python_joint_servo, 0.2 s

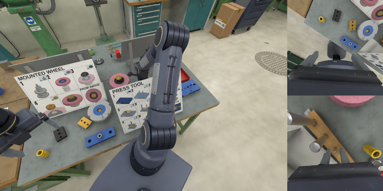R joints 43 28 2 105 -28 36 -49, 351 -471 53, 0 0 -100, 47 -88 0, 30. L joints -26 15 9 100 -19 78 41, 370 76 320, 0 0 -100, 0 -100 0, 110. Torso joints 586. Base. Head -52 55. Camera 17 -58 739, 36 -45 -82, -78 -62 0
right.servo_j([0.753, 0.495, 0.037, 1.836, -0.482, 0.631, -0.848])
right.gripper.move(0.030)
left.servo_j([-0.461, 0.260, 0.152, 1.740, -0.331, 1.365, 0.716])
left.gripper.move(0.110)
torso.move(0.586)
base.move(0.000, 0.000, 0.000)
head.move(-0.902, 0.954)

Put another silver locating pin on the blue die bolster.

right.servo_j([0.752, 0.512, 0.030, 1.836, -0.490, 0.611, -0.842])
